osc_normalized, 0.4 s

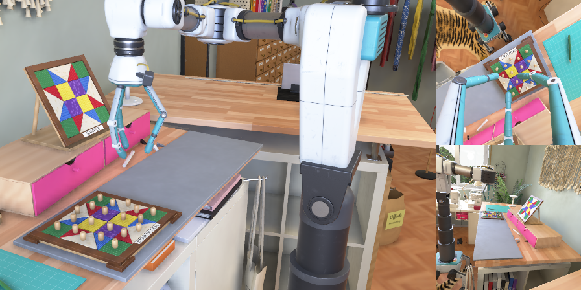R 432 31 206, 0 0 -100, 87 50 0, 50, tips 0 -32 199, 27 15 200, -27 16 199. Base. Camera -98 801 572, 37 -86 -36, -91 -41 4

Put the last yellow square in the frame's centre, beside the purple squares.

done
